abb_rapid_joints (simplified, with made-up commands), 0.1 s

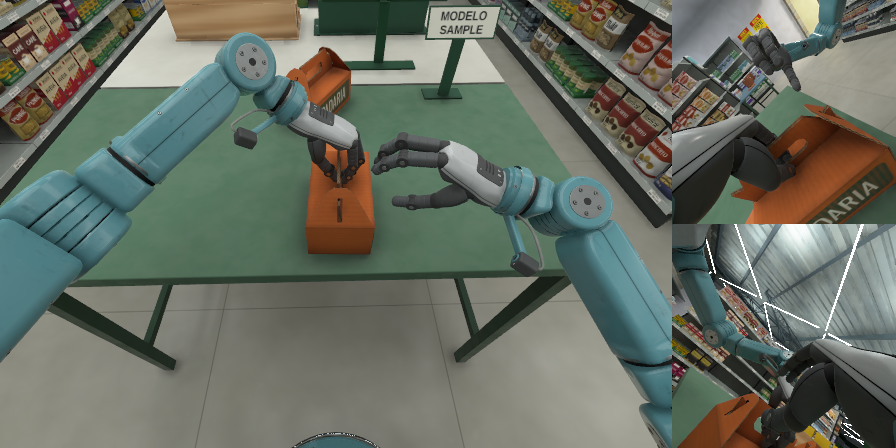R joints 27 32 -16 112 116 -48 -64, 479 -77 165, 25 84 -49, 14 47 87, 52, tips 14 13 124, 21 80 125, 4 81 125. L joints 77 13 -53 69 87 -77 -47, 571 -5 92, 0 -11 -99, 1 99 -11, 0, tips 15 -42 122, 20 -55 124, 4 -56 124. Torso joints 222. Base. Head 0 53. Camera 178 0 467, 61 0 -79, 0 -100 0
T_ROB_R: MoveAbsJ [27.2,32.3,-15.7,111.6,116.2,-47.8,-63.9], v10, fine, tool0;
T_ROB_R: g_MoveTo 52.3;
T_ROB_R: Set_thumb [14.2,13.0,124.1];
T_ROB_R: Set_index [21.1,80.1,125.4];
T_ROB_R: Set_middle [3.9,80.6,125.3];
T_ROB_L: MoveAbsJ [76.9,13.1,-53.3,68.8,86.7,-76.6,-47.5], v10, fine, tool0;
T_ROB_L: g_MoveTo 0.0;
T_ROB_L: Set_thumb [14.5,-42.4,122.3];
T_ROB_L: Set_index [19.6,-55.3,124.5];
T_ROB_L: Set_middle [4.5,-55.8,123.7];
Set_torso [221.9];
Set_base [0.0,0.0,0.0];
Set_head [0.1,52.6];

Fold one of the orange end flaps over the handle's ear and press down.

T_ROB_R: MoveAbsJ [24.8,35.0,-11.3,109.7,115.6,-46.8,-64.5], v300, fine, tool0;
T_ROB_R: g_MoveTo 52.7;
T_ROB_R: Set_thumb [14.0,13.0,124.1];
T_ROB_R: Set_index [20.7,79.9,125.4];
T_ROB_R: Set_middle [3.9,80.2,124.5];
T_ROB_L: MoveAbsJ [78.0,13.1,-53.1,69.6,87.0,-78.1,-46.7], v50, fine, tool0;
T_ROB_L: Set_thumb [17.5,-66.2,110.7];
T_ROB_L: Set_index [19.7,-40.1,117.4];
T_ROB_L: Set_middle [5.0,-46.7,119.5];
Set_base [0.1,-0.2,0.0];
